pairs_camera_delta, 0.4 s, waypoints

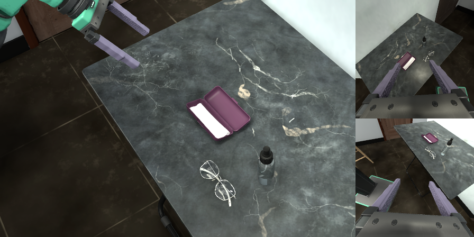R -57 346 864, 11 -21 97, 99 -6 -12, 80. L -82 -148 1031, 73 49 48, -19 82 -54, 80. Camera 1064, -12 -61 -78

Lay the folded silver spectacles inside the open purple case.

R: position x=+5 y=+27 z=+34 rotation rx=+0.1 ry=+0.1 rz=+0.0 | L: position x=+5 y=+26 z=+34 rotation rx=+0.0 ry=+0.1 rz=-0.1
